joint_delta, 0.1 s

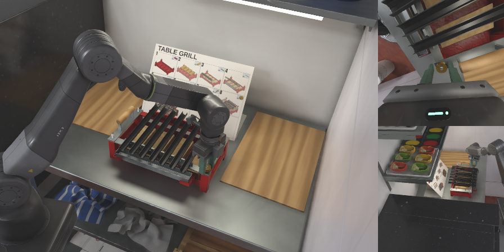R joints 57 46 68 0 65 -116, 318 -528 112, -1 0 -100, 85 -53 -1, 37. Torso joints 470. Base. Camera -566 -554 982, 78 8 -62, 15 -99 6

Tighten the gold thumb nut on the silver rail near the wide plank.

R502498502504497427463 B500500500
